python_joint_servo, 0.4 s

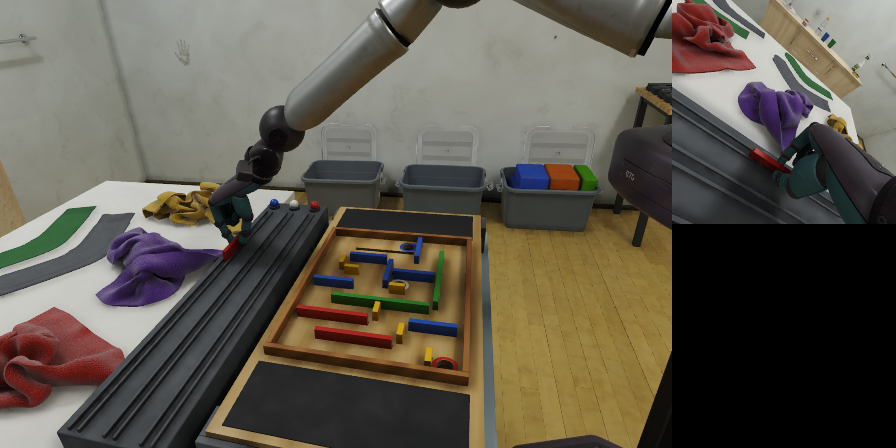R joints 41 74 21 58 -35 15 11, 689 -330 75, 0 0 -100, 93 -37 0, 2, tips 15 34 124, 16 58 126, 6 44 75, -10 40 66, -22 39 59. Torso joints 770. Base. Camera 561 451 481, -7 -89 -45, -99 11 -6
arm.servo_j([0.711, 1.294, 0.370, 1.019, -0.608, 0.261, 0.200])
arm.gripper.move(0.002)
arm.move_thumb(0.015, 0.034, 0.124)
arm.move_index(0.016, 0.058, 0.126)
arm.move_middle(0.006, 0.044, 0.075)
arm.move_ring(-0.010, 0.040, 0.066)
arm.move_little(-0.022, 0.039, 0.059)
torso.move(0.770)
base.move(0.000, 0.000, 0.000)

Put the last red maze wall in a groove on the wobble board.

arm.servo_j([0.706, 1.299, 0.359, 1.017, -0.606, 0.255, 0.210])
arm.gripper.move(0.000)
arm.move_thumb(0.015, 0.040, 0.123)
arm.move_index(0.017, 0.048, 0.123)
arm.move_middle(0.006, 0.044, 0.073)
arm.move_ring(-0.010, 0.040, 0.065)
